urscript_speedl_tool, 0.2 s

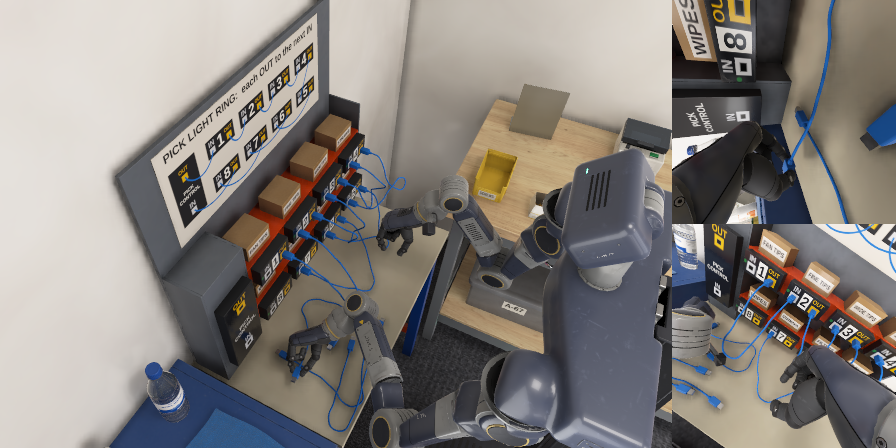R 156 1052 827, -6 99 -15, -93 0 36, 16, tips 15 25 124, 15 68 125, 6 44 74, -10 40 66, -21 39 60. L -84 1230 577, -26 70 -67, 94 1 -35, 3, tips 15 -33 123, 16 -59 124, 6 -44 65, -10 -41 58, -21 -40 53. Base. Camera 1280, 1 76 65, 100 -1 0

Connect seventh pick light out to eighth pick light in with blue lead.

speedl(in_tool([0.000, 0.000, 0.000, 0.00, 0.00, 0.00]), a=5) # right
rq_move(213) # right
set_thumb([0.000, 0.000, 0.000]) # right
set_index([0.000, 0.000, 0.000]) # right
set_middle([0.000, 0.000, 0.000]) # right
set_ring([0.000, 0.000, 0.000]) # right
set_little([0.000, 0.000, 0.000]) # right
speedl(in_tool([-0.152, 0.022, -0.093, 0.43, -0.37, 0.15]), a=5) # left
rq_move(255) # left
set_thumb([0.005, -0.015, -0.004]) # left
set_index([0.002, 0.012, -0.005]) # left
set_middle([0.000, -0.005, -0.009]) # left
set_ring([-0.005, -0.003, -0.002]) # left
set_little([-0.002, -0.004, -0.005]) # left
set_base([0.000, 0.000, 0.00])
